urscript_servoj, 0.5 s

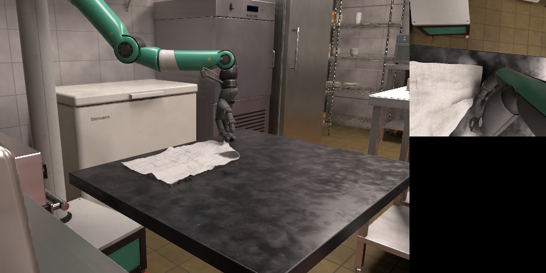R joints -26 35 55 -13 -83 -115, 727 198 813, 62 -47 -62, -48 40 -78, 29, tips 22 33 153, 30 83 155, 5 83 154. Camera 1386 -866 1116, -57 78 -25, 81 59 0
servoj([-0.4471, 0.6075, 0.9647, -0.2189, -1.4462, -2.0116])
rq_move(192)
set_thumb([0.022, 0.033, 0.153])
set_index([0.030, 0.083, 0.155])
set_middle([0.005, 0.083, 0.154])

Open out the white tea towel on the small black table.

servoj([-0.3552, 0.6357, 0.9548, -0.0556, -1.4448, -1.8161])
rq_move(211)
set_thumb([0.022, 0.040, 0.152])
set_index([0.030, 0.077, 0.153])
set_middle([0.006, 0.081, 0.153])
